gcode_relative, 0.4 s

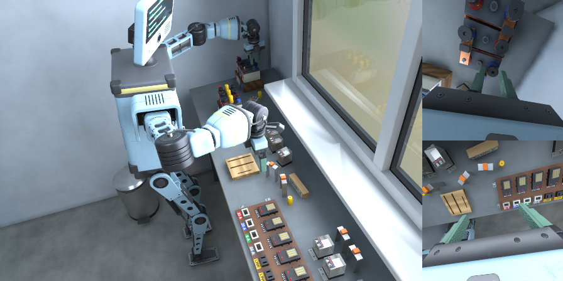R 332 -436 250, 0 1 -100, 0 -100 -1, 110. L 604 401 172, -1 0 -100, 100 7 -1, 31. Base. Camera 96 -1275 1113, 7 76 -65, 96 -22 -15

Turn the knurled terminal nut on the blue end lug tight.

T2 G91 G1 X0.3 Y0.1 Z-0.2 A0.2 B0.1 C49.0 S31.1
